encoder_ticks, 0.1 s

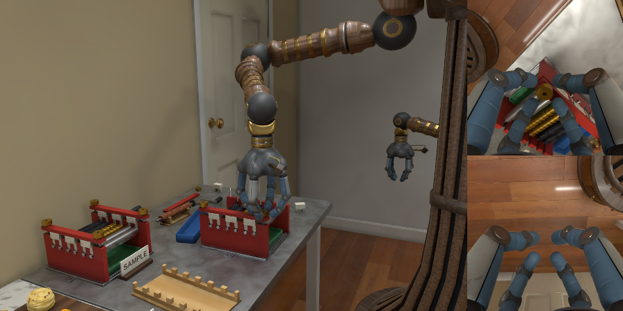R joints -50 -24 51 117 18 -101 -66, 421 -356 726, 0 -1 -100, 32 95 -1, 31, tips 0 -25 178, 26 0 179, 0 26 178, -26 0 179. L joints 31 83 112 116 -73 -74 149, 124 730 908, 1 0 -100, -49 87 -1, 40, tips 0 30 179, 30 0 178, 0 -30 179, -30 0 179. Torso joints 413. Base. Camera -685 1362 1309, 81 -54 -23, -56 -83 -3
1475,1780,2629,3375,2254,904,1297,31,0,-25,178,26,0,179,0,26,178,-26,0,179,2396,2990,3323,3365,1216,1204,3746,40,0,30,179,30,0,178,0,-30,179,-30,0,179,413,0,0,2048

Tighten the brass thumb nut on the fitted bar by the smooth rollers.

1475,1779,2629,3374,2254,905,1297,31,0,-26,178,27,0,179,0,25,178,-26,0,179,2395,2989,3323,3366,1218,1205,3743,40,0,30,179,30,0,178,0,-30,179,-30,0,178,413,0,0,2048
